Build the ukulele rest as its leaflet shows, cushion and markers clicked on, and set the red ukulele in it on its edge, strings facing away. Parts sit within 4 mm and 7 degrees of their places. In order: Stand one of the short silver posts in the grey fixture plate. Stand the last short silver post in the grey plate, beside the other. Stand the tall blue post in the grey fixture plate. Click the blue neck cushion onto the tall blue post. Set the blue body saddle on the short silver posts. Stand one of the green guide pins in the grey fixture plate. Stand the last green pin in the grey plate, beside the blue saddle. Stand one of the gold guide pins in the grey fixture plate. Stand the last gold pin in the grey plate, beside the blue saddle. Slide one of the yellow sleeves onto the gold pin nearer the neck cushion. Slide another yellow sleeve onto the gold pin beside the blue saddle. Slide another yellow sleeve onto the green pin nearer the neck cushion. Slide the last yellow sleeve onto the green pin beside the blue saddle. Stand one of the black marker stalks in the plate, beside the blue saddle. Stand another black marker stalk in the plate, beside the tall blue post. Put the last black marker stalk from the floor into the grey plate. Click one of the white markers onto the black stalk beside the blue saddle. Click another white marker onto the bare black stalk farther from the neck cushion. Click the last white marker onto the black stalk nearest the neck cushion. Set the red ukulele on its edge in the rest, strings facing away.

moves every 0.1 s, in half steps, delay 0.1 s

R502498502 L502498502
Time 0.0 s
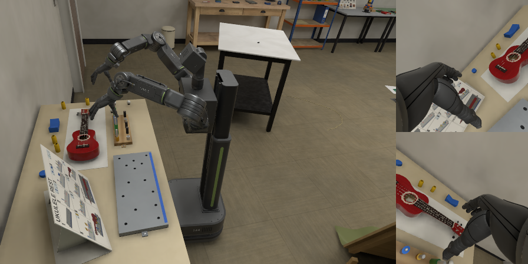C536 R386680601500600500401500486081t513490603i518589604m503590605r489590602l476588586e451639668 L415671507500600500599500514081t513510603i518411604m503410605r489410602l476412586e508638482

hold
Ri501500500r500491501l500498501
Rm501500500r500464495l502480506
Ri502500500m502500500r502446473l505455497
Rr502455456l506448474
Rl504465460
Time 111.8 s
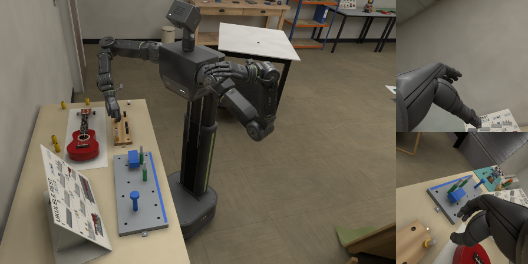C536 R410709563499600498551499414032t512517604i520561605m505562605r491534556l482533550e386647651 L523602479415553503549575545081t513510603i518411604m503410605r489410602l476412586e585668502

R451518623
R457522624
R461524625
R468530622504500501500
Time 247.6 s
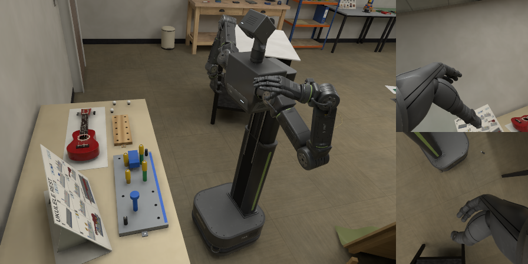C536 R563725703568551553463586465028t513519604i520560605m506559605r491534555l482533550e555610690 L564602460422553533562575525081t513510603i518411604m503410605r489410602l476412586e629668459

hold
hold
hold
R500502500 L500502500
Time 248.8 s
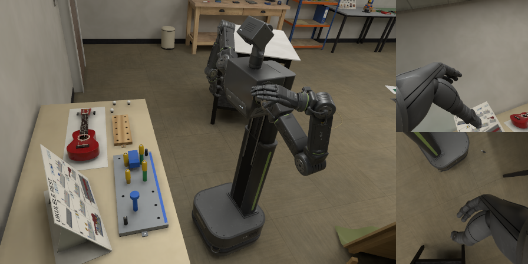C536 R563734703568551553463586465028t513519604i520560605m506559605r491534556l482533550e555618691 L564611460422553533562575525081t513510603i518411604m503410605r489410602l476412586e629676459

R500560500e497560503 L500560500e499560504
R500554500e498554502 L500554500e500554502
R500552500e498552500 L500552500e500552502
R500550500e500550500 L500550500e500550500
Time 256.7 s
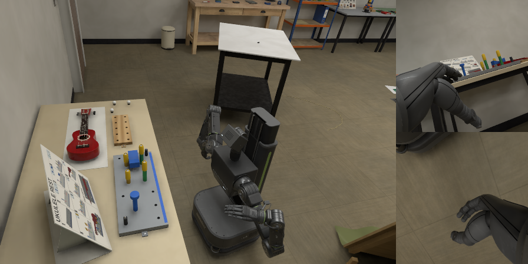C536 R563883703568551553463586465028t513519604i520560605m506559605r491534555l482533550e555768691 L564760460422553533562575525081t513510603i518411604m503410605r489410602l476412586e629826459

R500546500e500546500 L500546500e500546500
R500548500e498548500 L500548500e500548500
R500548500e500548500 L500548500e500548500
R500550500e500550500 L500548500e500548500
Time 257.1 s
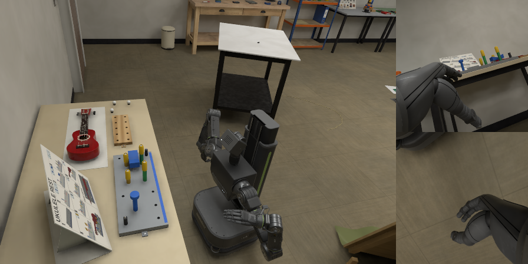C536 R563891703568551553463586465028t513519604i520560605m506559605r491534555l482533550e555776691 L564768460422553533562575525081t513510603i518411604m503410605r489410602l476412586e629834459

R500548500e500550500 L500548500e500548500
R500548500e500548500 L500548500e500548500
R500546500e500546500 L500548500e500548500
R500546500e500548500 L500546500e500546500
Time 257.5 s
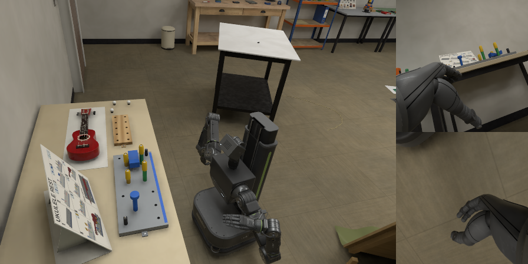C536 R563899703568551553463586465028t513519604i520560605m506559605r491534555l482533550e555785691 L564776460422553533562575525081t513510603i518411604m503410605r489410602l476412586e629843459

R500546500e500546500 L500546500e500546500
R500542500e502544498 L500542500e500542498
R500536500e505538495 L500536500e501536494
R500526500e505528495 L500526500e501528494
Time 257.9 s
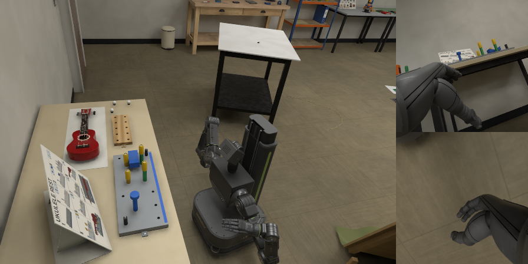C536 R563908703568551553463586465028t513519604i520560605m506559605r491534556l482533550e555793691 L564784460422553533562575525081t513510603i518411604m503410605r489410602l476412586e629851459

R500518500e503518497 L500518500e501518496
hold
hold
hold
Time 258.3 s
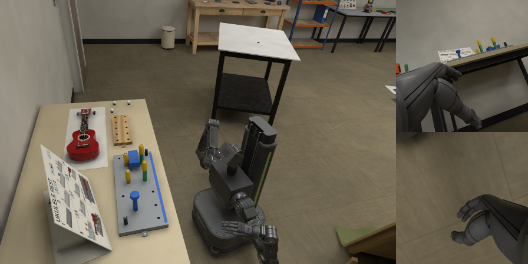C536 R563911703568551553463586465028t513519604i520560605m506559605r491534555l482533550e555796690 L564788460422553533562575525081t513510603i518411604m503410605r489410602l476412586e629855459

hold
Rt499496501i499505501m499496498
Rt499487502i497515502m499485487
Rt499477500i496524500m499478472
Rt500475498i495523497m500481466
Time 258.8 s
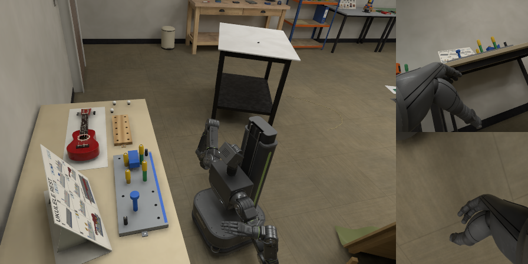C536 R563911703568551553463586465035t512512606i519569607m505550598r491534555l482533550e555797690 L564788460422553533562575525081t513510603i518411604m503410605r489410602l476412586e629855459

Rt501481497i495515496m500493474
Rm501500485
Ri498503499m501500492
hold
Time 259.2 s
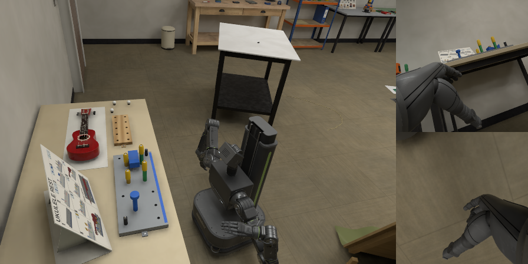C536 R563911703568551553463586465060t513490603i513589603m505538566r491534556l482533550e555797690 L564788460422553533562575525081t513510603i518411604m503410605r489410602l476412586e629855459

hold
Rm500500499
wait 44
R481488492496500499500t500511502i500488502
R461476481494498501500t500516502i500483502
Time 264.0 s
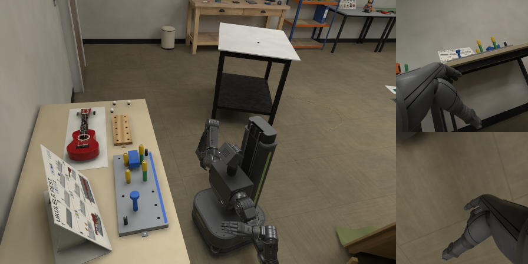C536 R563911703568551553463586465061t513489603i513589603m505537562r491534556l482533550e555797690 L564788460422553533562575525081t513510603i518411604m503410605r489410602l476412586e629855459

R434466465490496500500t500516501i500483501e490478492
R414462453486496499500t500511500i500487500e489484494
R398466439482496498500t500510500i500488500e484496499
R392472432482496498500t500512500i500489500e477510503
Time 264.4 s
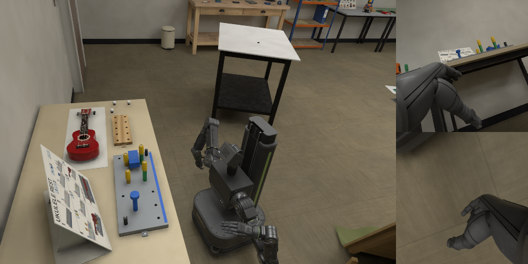C536 R550906696567554550464583458033t513507605i513569605m505537562r491534556l482533550e554793689 L564788460422553533562575525081t513510603i518411604m503410605r489410602l476412586e629855459

R392482424482496498500t500504500i500498500e467528509
R392492420482498498500t500509499i501494499m500500498r500500498l500500499e458540514
R395504416482498498500t499500500i500498500m499500500r500499500l501500500e446554515
R398512415484498499500t500504500e438564513
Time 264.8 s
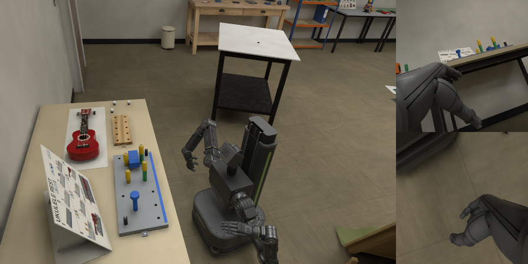C536 R531903683567559546466579449020t513516604i513561605m505537562r491534555l482533550e549797690 L564788460422553533562575525081t513510603i518411604m503410605r489410602l476412586e629855459

R400522413484498499500t500503500i500498500m500500501r500500501e430574510
R405528410484498499500t501510498i501491498m500500498r500501499l500500499
R407536409482500498500t500502500i500499500m501500500r500501500l499500500
R411542407482500498500m500500501
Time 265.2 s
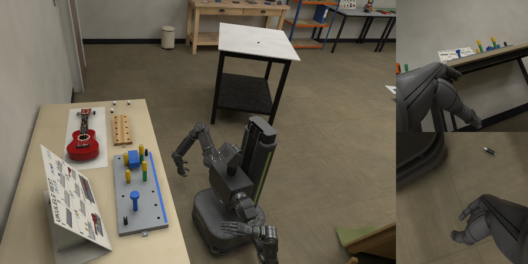C536 R514907667567562541468574441011t513522604i514556604m505536561r491534555l482533549e537809692 L564788460422553533562575525081t513510603i518411604m503410605r489410602l476412586e629855459

R415548408482502500500t499496501i499505501r500500501l500500501
R420552407482502500500
R424558408481504502500
R426562406479506502500
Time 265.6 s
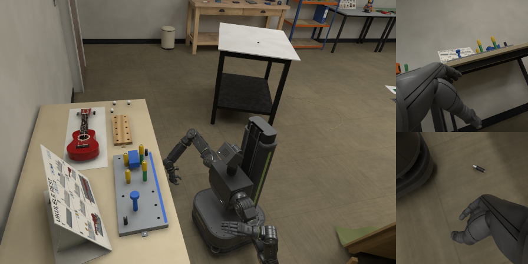C536 R499915650569565533468567433016t513519605i513560605m505536563r491534556l482533550e522824689 L564788460422553533562575525081t513510603i518411604m503410605r489410602l476412586e629855459

R430564407477506503500
R434566408475508503500
R436568409470510506500
R440568409466512507500
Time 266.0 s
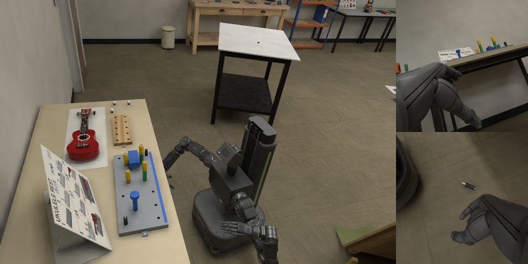C536 R487927633570569520465557426017t513519605i513560605m505536563r491534556l482533550e511839681 L564788460422553533562575525081t513510603i518411604m503410605r489410602l476412586e629855459

R445564415461514508500
R449558422459516510500e477562452
R457548434459516512500
R464538447459516512500
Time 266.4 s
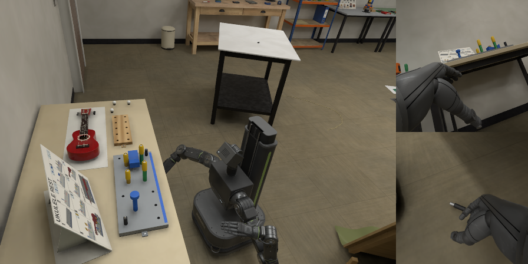C536 R477938617568573498457537418017t513519605i513560605m505536563r491534556l482533550e504852671 L564788460422553533562575525081t513510603i518411604m503410605r489410602l476412586e629855459

R472526459459516512500
R480518471459516512500
R486514481463516510500
R488512489469514510500
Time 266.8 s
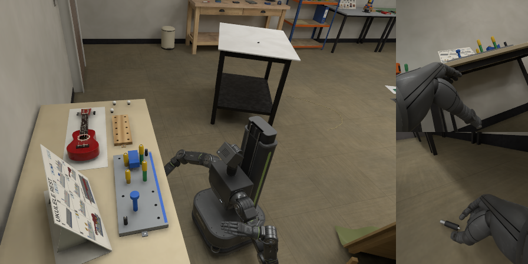C536 R472942608563573473448513416017t513519605i513560605m505536563r491534556l482533550e505861666 L564788460422553533562575525081t513510603i518411604m503410605r489410602l476412586e629855459

R493516494478510506500
R496518499485506503500
R500516500
hold
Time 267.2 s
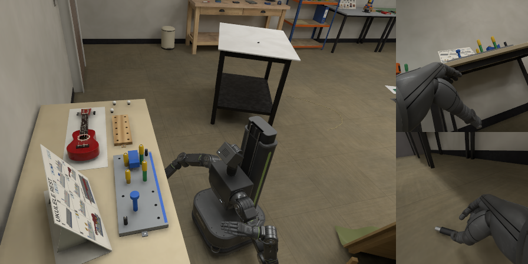C536 R470945607559571460443501418017t513519605i513560605m505536563r491534556l482533550e507866664 L564788460422553533562575525081t513510603i518411604m503410605r489410602l476412586e629855459

hold
hold
R503512497e511516494
R508526493500500502500e515530487
R513536488e516534481
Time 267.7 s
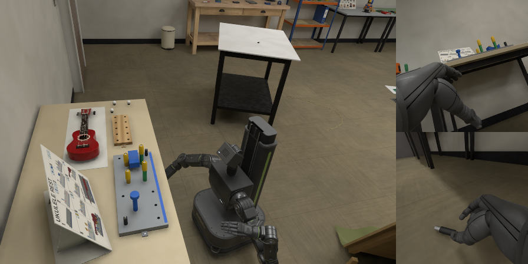C536 R470946607558571460443500418017t513519605i513560605m505536563r491534556l482533550e508868663 L564788460422553533562575525081t513510603i518411604m503410605r489410602l476412586e629855459

R517538485
R522536482
R524532483
R522528484502502500500
